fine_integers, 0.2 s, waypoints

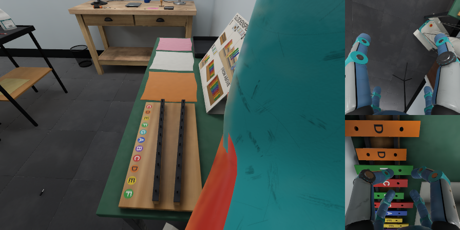R -23 -589 70, 0 -1 -100, 95 -30 0, 44, tips 0 -29 123, 29 0 123, 0 29 123, -29 0 123. L 485 271 509, 0 -1 -100, 0 -100 1, 126, tips 0 73 123, 73 0 123, 0 -73 123, -73 0 123. Base. Head -60 45. Camera 116 -71 424, 35 -61 -71, -87 -50 0
-2316,-58934,6974,25230,18570,-88,4427,0,-2911,12317,2881,0,12274,0,2856,12274,-2882,0,12273,48458,27091,50868,31340,16,-73,12610,0,7270,12313,7278,0,12309,0,-7277,12310,-7277,0,12309,0,0,0,-10475,7838

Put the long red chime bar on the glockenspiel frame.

-1555,-62436,6258,25228,18551,-113,4487,0,-2919,12291,2909,0,12282,0,2883,12282,-2910,0,12281,48488,27100,50852,31342,16,-81,12610,0,7273,12311,7280,0,12308,0,-7278,12309,-7280,0,12308,17,2,-4,-10474,7825
